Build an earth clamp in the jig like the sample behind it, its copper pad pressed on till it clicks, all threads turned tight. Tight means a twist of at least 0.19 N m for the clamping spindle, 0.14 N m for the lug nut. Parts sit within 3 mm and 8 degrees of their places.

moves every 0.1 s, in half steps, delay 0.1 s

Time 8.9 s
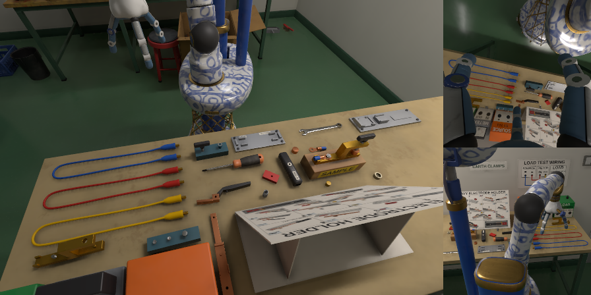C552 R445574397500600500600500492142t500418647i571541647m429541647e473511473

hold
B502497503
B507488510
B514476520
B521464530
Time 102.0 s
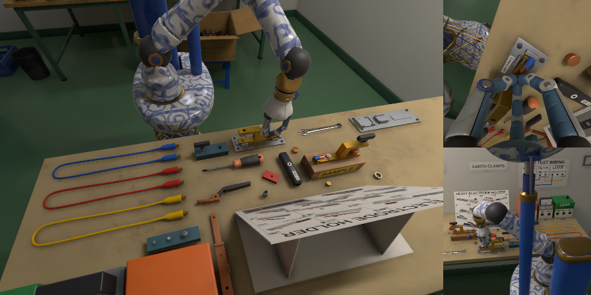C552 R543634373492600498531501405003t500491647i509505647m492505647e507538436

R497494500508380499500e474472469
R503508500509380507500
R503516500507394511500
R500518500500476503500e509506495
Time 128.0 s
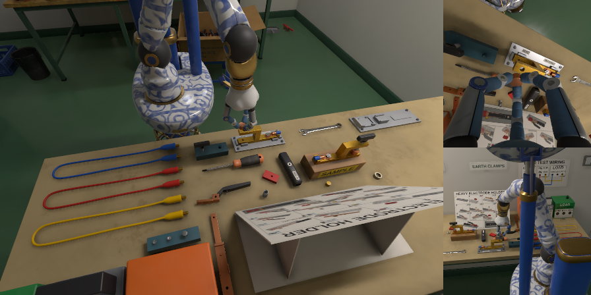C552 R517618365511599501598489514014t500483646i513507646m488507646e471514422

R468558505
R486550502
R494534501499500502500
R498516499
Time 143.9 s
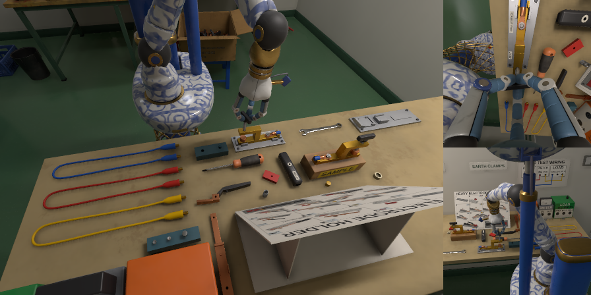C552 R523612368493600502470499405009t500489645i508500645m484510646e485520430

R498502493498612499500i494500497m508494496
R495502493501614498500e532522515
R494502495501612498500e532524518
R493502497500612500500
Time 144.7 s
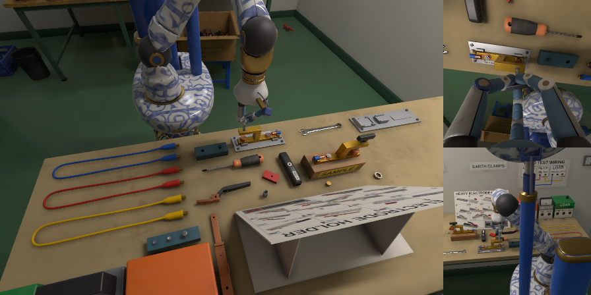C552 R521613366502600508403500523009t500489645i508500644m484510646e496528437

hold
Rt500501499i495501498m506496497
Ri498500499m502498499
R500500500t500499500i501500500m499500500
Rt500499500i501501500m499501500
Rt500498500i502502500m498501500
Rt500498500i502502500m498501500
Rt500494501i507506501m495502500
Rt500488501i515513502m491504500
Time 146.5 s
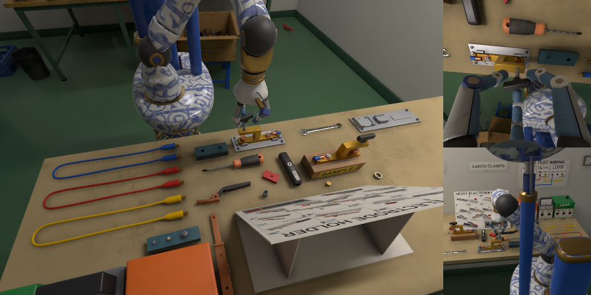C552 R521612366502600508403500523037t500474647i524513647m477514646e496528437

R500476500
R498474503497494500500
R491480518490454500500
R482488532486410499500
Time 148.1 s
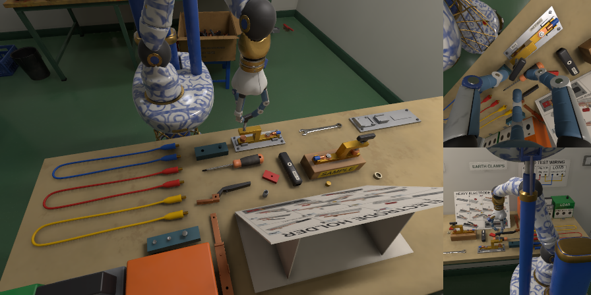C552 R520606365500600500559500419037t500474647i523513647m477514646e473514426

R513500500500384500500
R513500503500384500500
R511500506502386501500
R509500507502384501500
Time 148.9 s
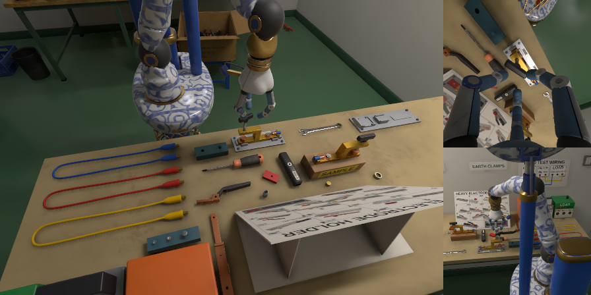C552 R524606368500600500574500568037t500474647i523513647m477514646e471514421

R500500500
hold
R500502500500496500500
R500510500500472500500
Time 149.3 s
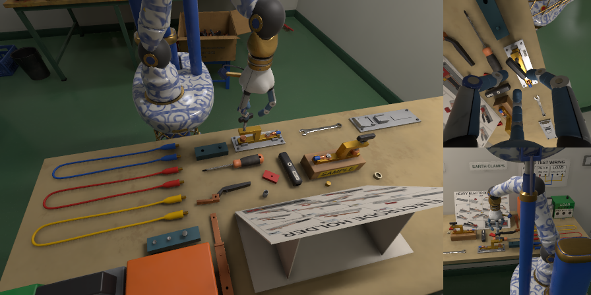C552 R524606368500600500566500576037t500474647i523513647m477514646e470514421

R502520501500450500500
R500524500500462500500
R498524499500492500500
R498516496500546500500
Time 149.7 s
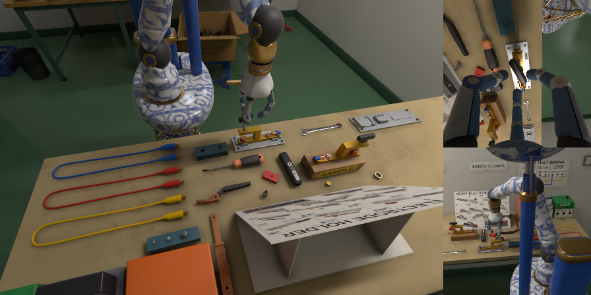C552 R525610368500600500545500589037t500474647i523513647m477514646e471514420

R497506490500592500500
R494500488498614499500e514504511
R492500488498618499500e514504514
R491500493500616500500e513502513
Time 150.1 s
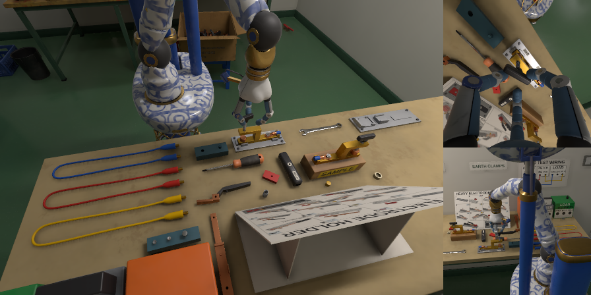C552 R524612366500600500590500543038t500474647i525513647m477514646e474515420

R488500493500618500500t500499500e511502512
R487500497500618500500i497501499e509502515
R487500500500618500500e508502516
R488500503500618500500e506502518
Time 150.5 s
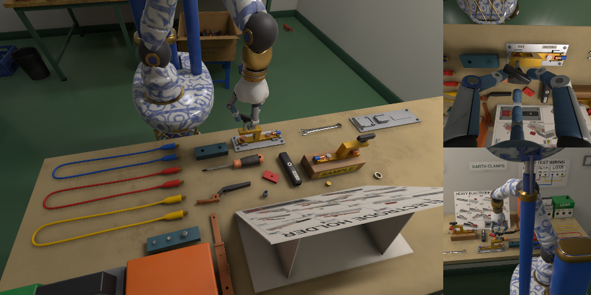C552 R521612365500600500592500460038t500473647i524513647m477514646e476515423

R486500504500618500500e508504522
R489500507498620499500i498501499
R490500510500620500500
R493500512500618500500e519508531
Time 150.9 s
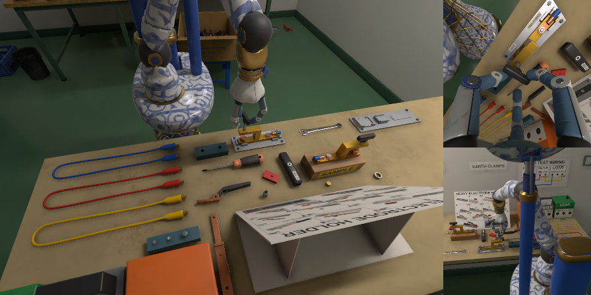C552 R519612366501600500529500404038t500473647i523514646m477514646e478516428

R496500512500618500500i498500500e527514537
R500500513498618499500i498499500e532518541
R502500514500618500500e538524543
R503500512500618500500i499499500
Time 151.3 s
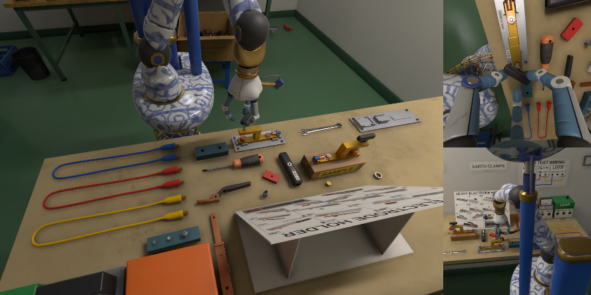C552 R518612368501600500446500416038t500473647i522514646m477514646e483519435

R505500509500602500500
R502498501500520500500i499498500
R496496492500432500500
R493490487500386500500i500499500
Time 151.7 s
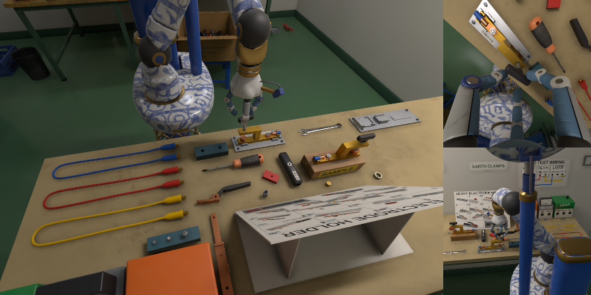C552 R519612370500600500418500443037t500473647i522513647m477514646e489523441

R498484486500376500500i501500500e454472458
R503480487500376500500e462480462
R504482488499376502500e467484464
R506484487499376502500e473488466
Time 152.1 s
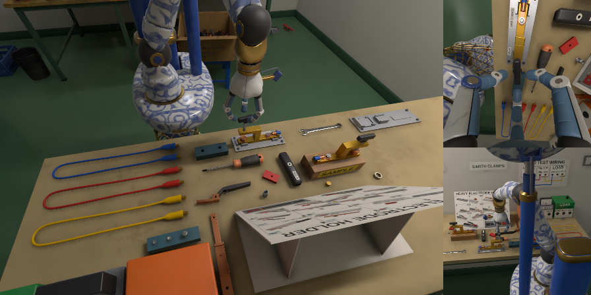C552 R518609367501600500492500400037t500473647i523513647m477514646e479517432

R509490489502376501500e482492471
R511494493502378501500e490496474
R514498496500378500500e493498479
R514500498500378500500e494498482
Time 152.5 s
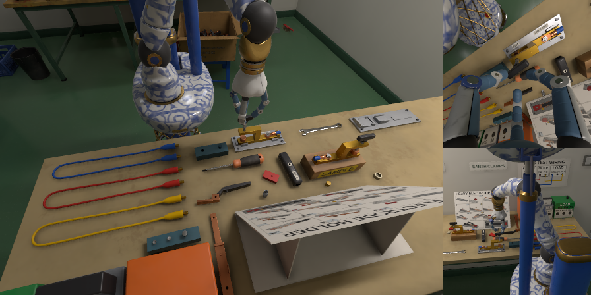C552 R520607365500600500574500433038t500473647i523513647m477514646e475515426

R513500500500378500500e495498483
R512500504502376501500e496498486
R512502507502378501500e494500488
R511510509500378500500e493500489
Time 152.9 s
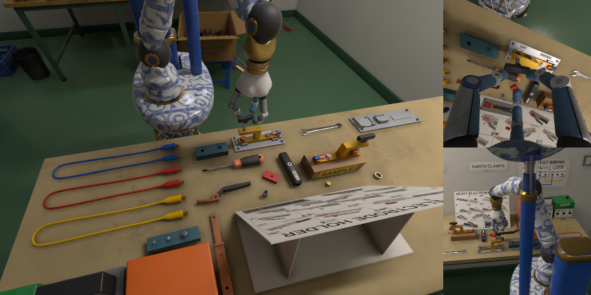C552 R523607365500600500599500516038t500473647i523513647m477514646e474514423

R508518509500386500500e496500492
R502524507500426500500e502502494
R500524503500480500500e510502497
R495514496500546500500e512504502
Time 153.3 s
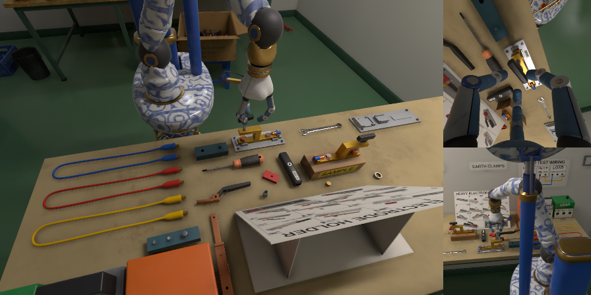C552 R524611367500600500569500572038t500473647i523513647m477514646e473515421

R495506491500596500500e512504507
R490502490498618499500e513504510
R489500491498622499500e512502514
R487500494500624500500e510504516
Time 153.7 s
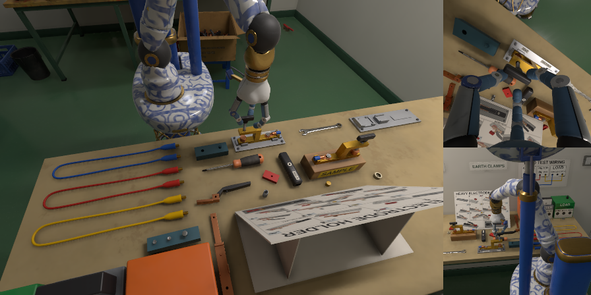C552 R523613365500600499599500513039t500473647i525513647m477514646e476515422

R487500497500622500500i498501500e510504516
R486500502500622500500e509504520
R486500504498624499500t500501500e511504524
R489500507498624499500i497501499e513506528
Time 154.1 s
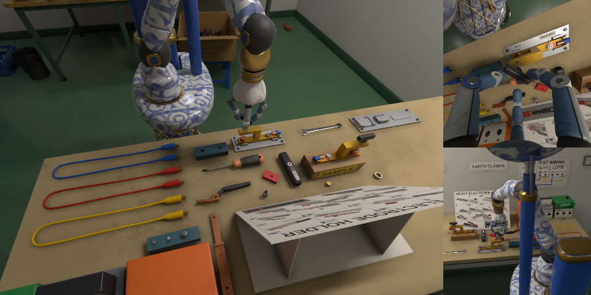C552 R520613365500600500572500431039t500473647i524513647m477514646e478516425

R490500510500622500500e518508529
R493500512500622500500e522512533
R496500512500624500500e528516538
R497500513498622499500i498499500e535522543
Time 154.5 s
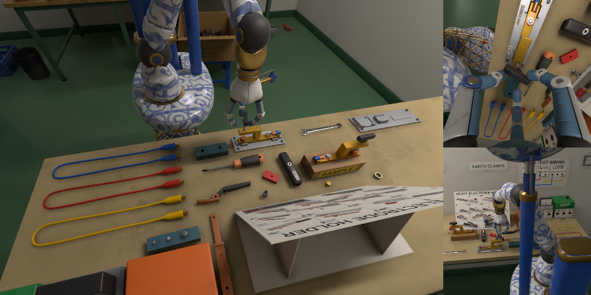C552 R518613367500600500490500400038t500473647i523514646m477514646e481518432

R500500513498622499500i499499500e541528545
R504500514498624499500e546536545
R505500509500606500500e544536538
R502498501500524500500e509508507
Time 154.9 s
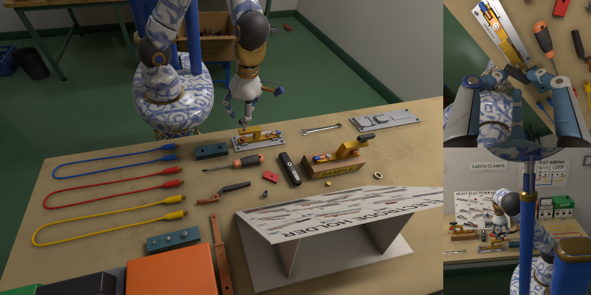C552 R519613370500600499417500444037t500474647i523514647m477514646e490524441

R496496492502434501500i499499500
R493490487502386501500i500499500
R498484486500376500500e448464456
R502480488500376500500i501500500e453472460
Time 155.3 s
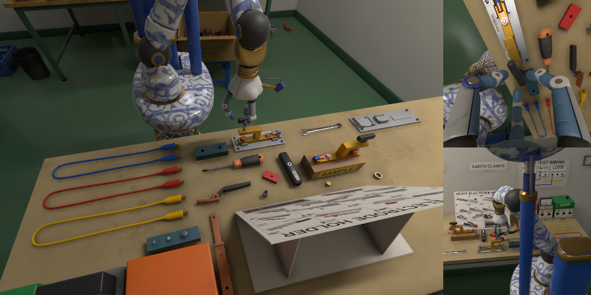C552 R518612368500600500450500413037t500474647i522513647m477514646e486521438

R503482487502378501500e460478460
R507486488502378501500e469484462
R509488489500378500500e478488470
R511494493500376500500e484492475
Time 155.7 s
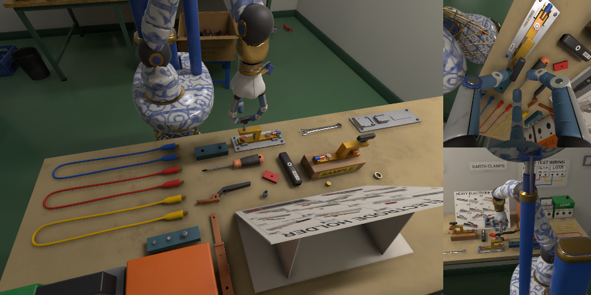C552 R519608366500600500537500407037t500474647i523513647m477514646e478516430

R512498494500378500500e489496476
R514500498502378501500e492498478
R514500501502376501500e494498482
R513500503500378500500e493498487
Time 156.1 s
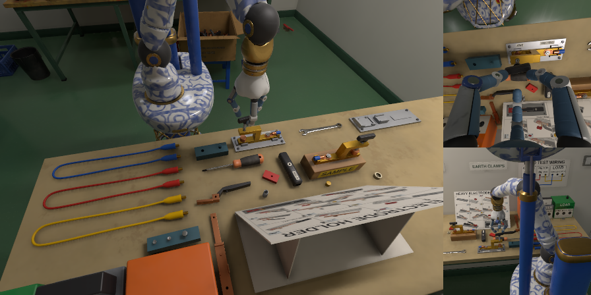C552 R522608365500600500596500471037t500474647i523513647m477514646e475515425

R511502506500378500500e492498488
R510510510500376500500e494498488
R507518511500386500500e496500489
R505524507500428500500
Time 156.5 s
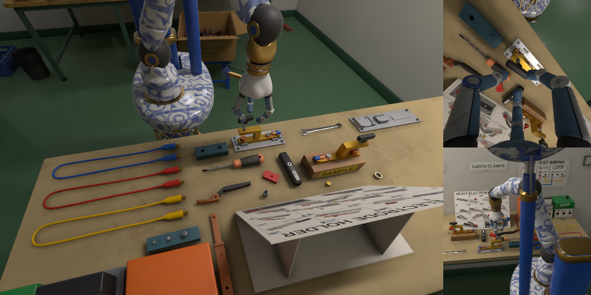C552 R524609366500600499583500556037t500474647i523513647m477514646e474515422

R500524503500472500500
R500514500
hold
hold
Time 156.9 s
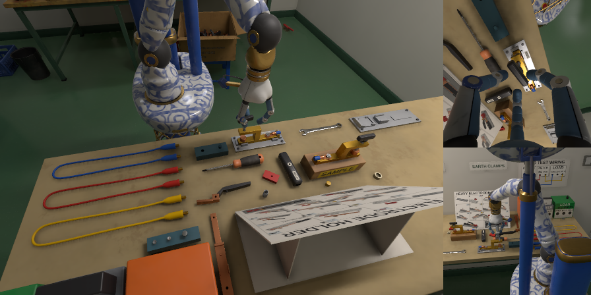C552 R524613367500600499568500573037t500474647i523513647m477514646e475515421

R495500496500550500500
R492502494500600500500
R491502493500620500500e514504514
R489500491500622500500e515506517
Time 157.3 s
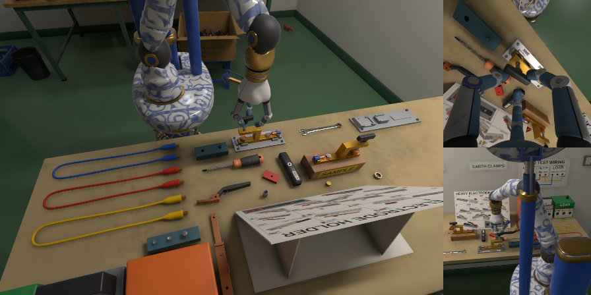C552 R523613366500600500594500535038t500474647i524513647m477514646e475515422

R488500496500622500500t500499500e513504518
R487500497498624499500e512504520
R487500500498624499500e513504523
R488500503500624500500i498500500e514506524
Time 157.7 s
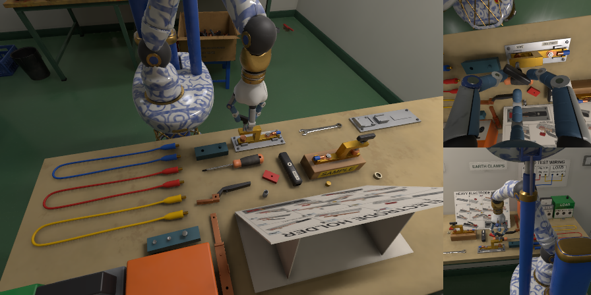C552 R521614365500600499586499449038t500473647i524513647m477514646e478516425

R488500506500624500500e516508528
R490500510500624500500e519510533
R491500511498622499500i498500499e526514538
R496500512498624499500e533520542
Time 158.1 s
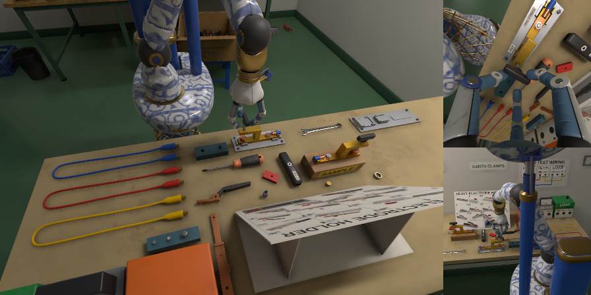C552 R518614366500600500513500401038t500473647i523514647m477514646e482518431

R497500513500624500500e539526544
R500500513500622500500e543534545
R503500512500622500500e546540545
R504500511498606499500e541538538
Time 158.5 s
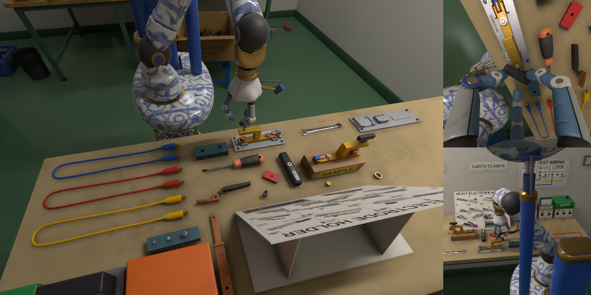C552 R518614369500600500431500428038t500473647i523514646m477514646e490523440

R502498501500522500500e508508509
R496496492500432500500
R496490486502386501500i500499500
R497484488502378501500i501500500
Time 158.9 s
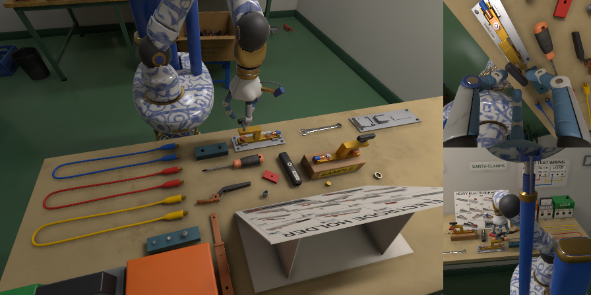C552 R518614369500600500432500427037t500473647i522513646m477514646e492525442

R502480488500376500500e452466457
R503482487500376500500e459474462
R507486491500378500500e466480463
R510488490500378500500e472486465
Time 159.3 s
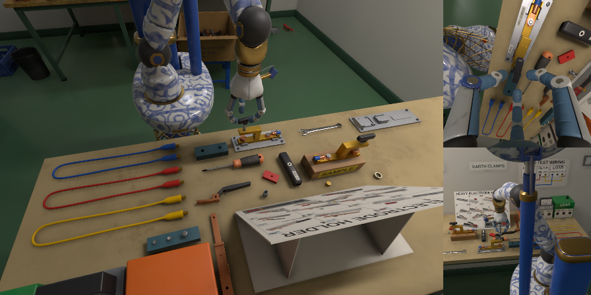C552 R518610366500600500516500401038t500473647i523513646m477514646e481518433

R511492493502378501500e481490469
R512498494502378501500e486494473
R514500498500378500500e489496478
R513500500500378500500e488496483
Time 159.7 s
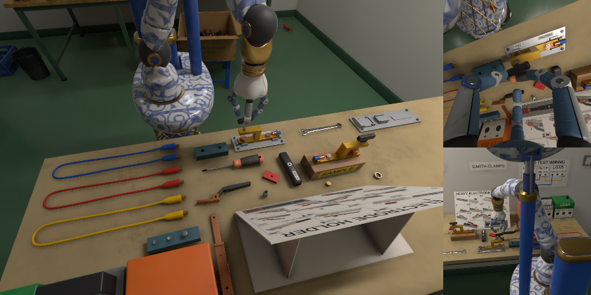C552 R521609365500600500587500450038t500473647i523513646m477514646e477516427

R512500504500376500500e490496484
R511504506500378500500e490498487
R510510510500378500500e492498488
R507518511502386501500e496500489
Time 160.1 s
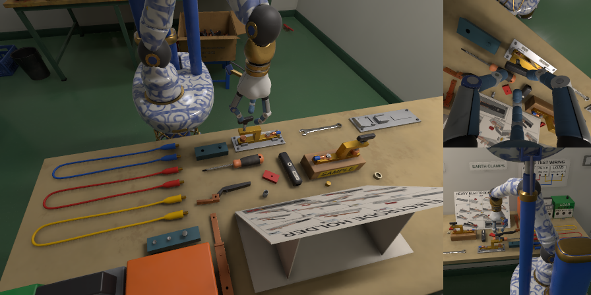C552 R523609366500600499593500537038t500473647i523513646m477514646e475515423

R502522507500426500500
R500524503500482500500
R498516496500546500500
R495506491500596500500
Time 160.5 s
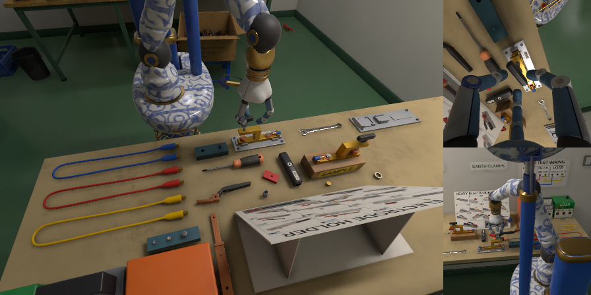C552 R524614367500600500572500569038t500473647i523513646m477514646e475515422

R490500490498620499500e514504514
R489500491498622499500e516506518
R488500496500622500500i499500500e518506519
R487500497500622500500e515506520
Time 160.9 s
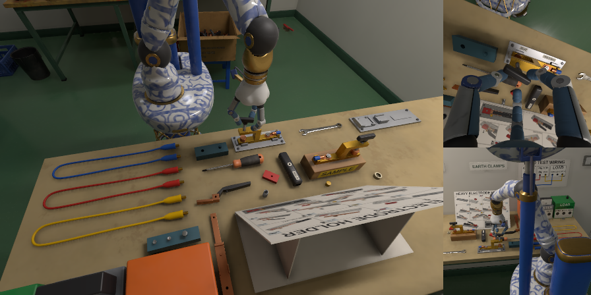C552 R522614365500600499600500491038t500473647i524513646m477514646e478516424

R487500500500624500500i498500500e515506522
R488500503498624499500t500501500e517508527
R488500506498624499500e521510532
R490500510500622500500e524514534
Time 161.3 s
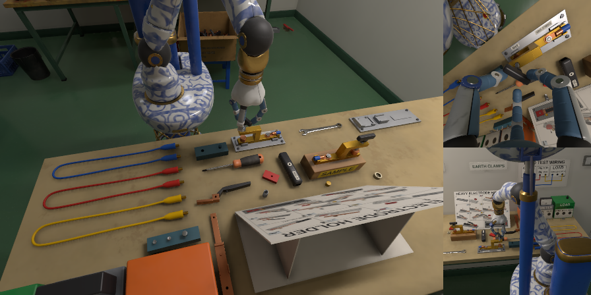C552 R519614365500600499545499411038t500473647i524514647m477514646e482518430

R491500511500622500500i498500500e528520538
R494500511498622499500e535524543
R497500513498622499500e541530545
R500500513500624500500e545536543
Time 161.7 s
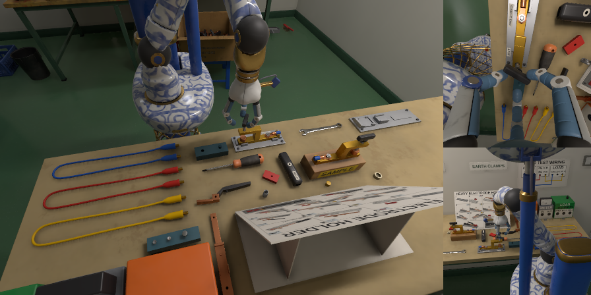C552 R518615367500600499469500405038t500473647i524514647m477514646e487522437

R503500512500624500500i498499500e548542543
R505500509500608500500e543540537
R502498501500524500500e509510507
R496496492500432500500i498499499
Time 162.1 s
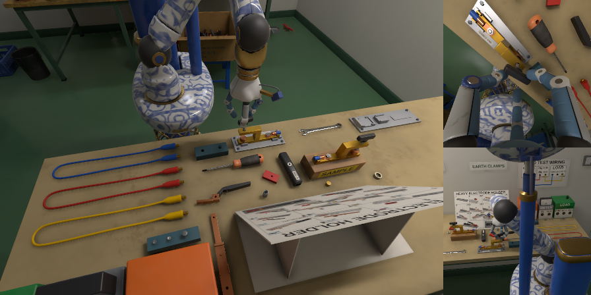C552 R519615370500600500411500454038t500474647i523514647m477514646e497530446

R494490488500386500500i499499499
R497484488502378501500i501500500e450456457
R503482487502376501500e452464457
R506482487500376500500e454470458
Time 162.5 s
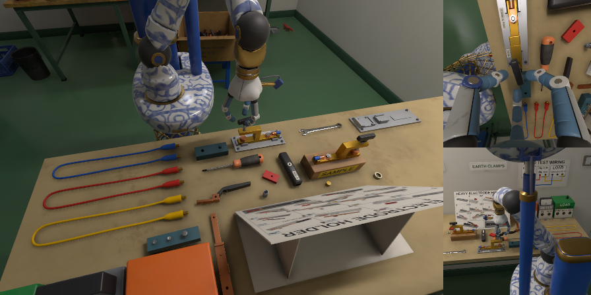C552 R518612368500600500471500404036t500474647i522513647m477514646e488522439

R506484489500378500500e460476460
R507488491502378501500e467482464
R511494493502378501500e478488467
R514498496500378500500e481492472
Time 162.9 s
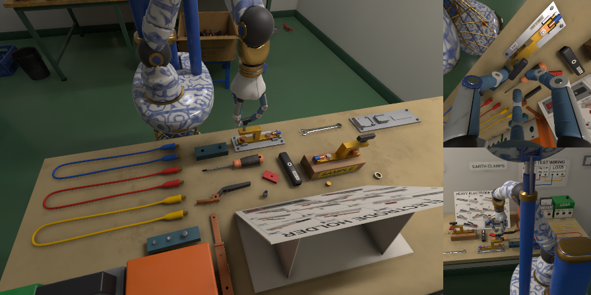C552 R519610365500600500557500418037t500474647i523513647m477514646e480517431

R514498498500376500500e486492476
R513500500500378500500e488496480
R512502504502378501500e488496483
R511504509502378501500e490496484
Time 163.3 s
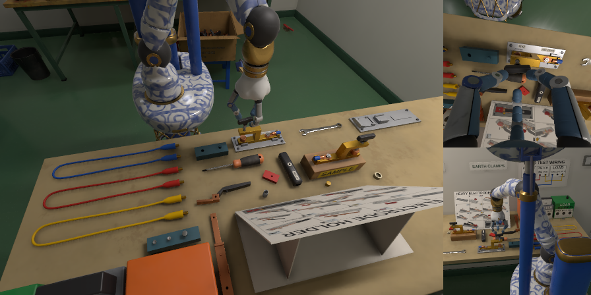C552 R522609365500600500600500493037t500474647i523513647m477514646e477516425

R510510510500376500500e490496487
R505516509500386500500e493498489
R503522505500428500500
R500524503
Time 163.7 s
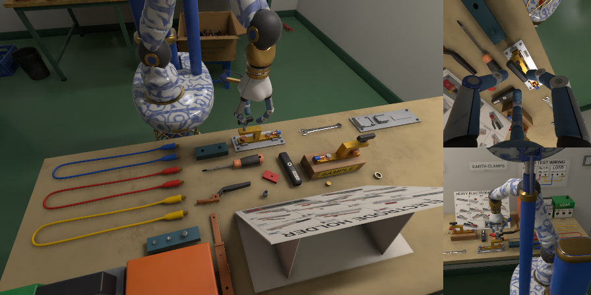C552 R524612367500600500572500569037t500474647i523513647m477514646e475515422

R499516502500496500500
hold
hold
R498500496500550500500
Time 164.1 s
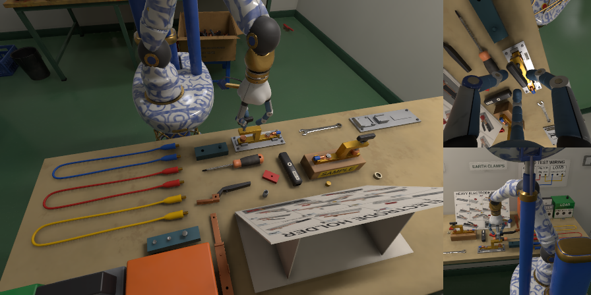C552 R524615367500600500568500573037t500474647i523513647m477514646e476516422

R495500491500600500500
R492500491498622499500e516506515
R489502491498622499500e518508519
R488500496500622500500t500499500e518508519
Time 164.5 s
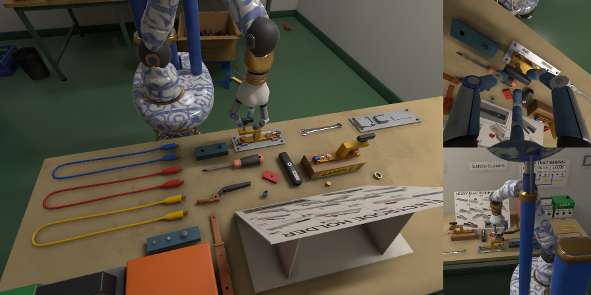C552 R523615365500600499599500513037t500474647i524513647m477514646e478516423

R487500497501622498500i499500499e517508521
R487500500498624499500e518508525
R488500503498624499500e520510529
R488500506500624500500e523512532
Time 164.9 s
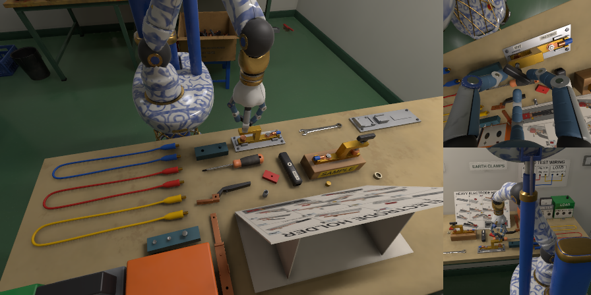C552 R520615365500600499572499430038t500473647i524513647m477514646e482518428

R488500508500622500500e528516535
R491500511500624500500e533522539
R496502512498622499500i498500500e536528542
R498500512498622499500e540534542
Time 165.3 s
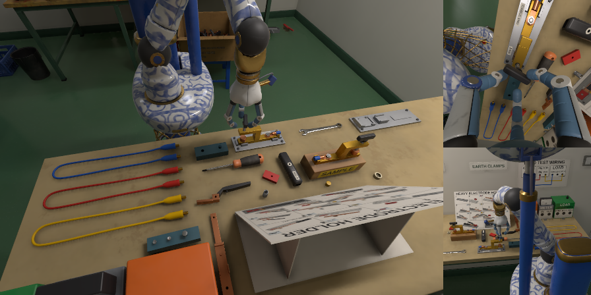C552 R518615367500600500490500400038t500473647i524513647m477514646e487521436

R500500513500622500500e545540543
R501502511500622500500i499500500e547544540
R503500510498606499500e542542534
R500498503500524500500e509510507
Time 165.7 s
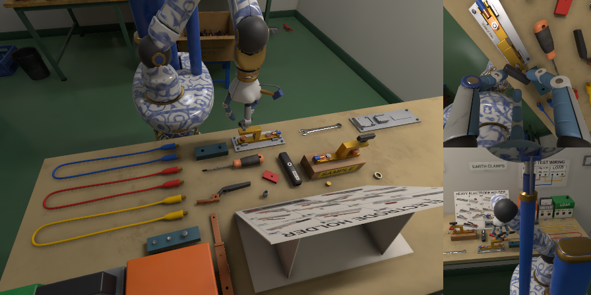C552 R518616369500600500417500444038t500473647i523514647m477514646e496529445

R498496493500434500500
R496490486502386501500
R498484486502376501500i501500500e450454457
R503480487500376500500e451460459
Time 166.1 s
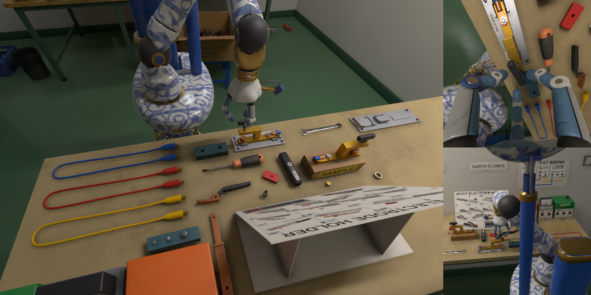C552 R518614368500600500450500413038t500473647i523514647m477514646e493526442

R504480488500376500500e453466460
R506484489500376500500e458472459
R509490492502378501500e464480461
R512494494502378501500e472486465
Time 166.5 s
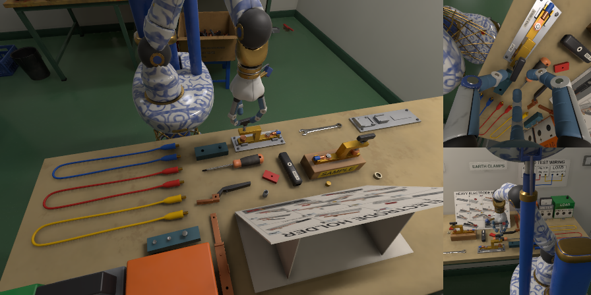C552 R519611366500600500537499407038t500473647i524514647m477514646e483519434

R511498496500378500500e478490470
R514500498500378500500e483490476
R513500503500378500500e485492478
R512502504500378500500e485494480
